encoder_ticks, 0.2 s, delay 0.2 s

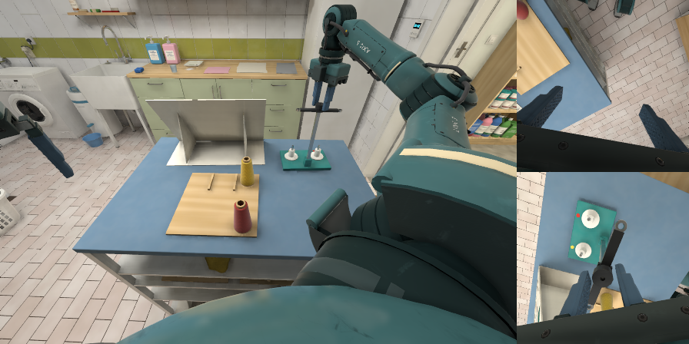R joints 112 82 -90 70 -95 111 91, 378 -614 272, 0 -1 -100, -97 24 0, 36. L joints 116 22 -93 86 -67 98 -115, 460 69 318, 0 0 -100, 0 100 0, 110. Torso joints 434. Base. Head -44 42. Camera 90 -58 509, 54 -52 -67, -69 -72 0
3323,2980,1021,2849,967,3314,3086,36,3365,2302,986,3025,1290,3164,735,110,434,0,0,2048,1549,2524

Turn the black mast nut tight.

3356,2978,982,2845,976,3308,2435,36,3365,2301,986,3024,1290,3164,734,110,434,0,0,2048,1549,2524
